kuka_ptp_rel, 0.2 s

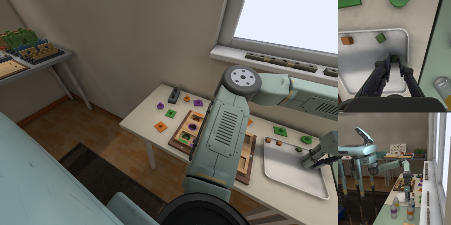R joints -14 104 93 93 76 86 97, 680 -294 28, 0 0 -100, 8 -100 0, 19. Torso joints 585. Base. Camera 223 43 514, 58 37 -73, 54 -84 0

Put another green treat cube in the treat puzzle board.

PTP_REL {A1 0.00, A2 -0.11, A3 0.10, A4 -0.07, A5 0.11, A6 -0.07, A7 0.08}
GRIP(13.4)
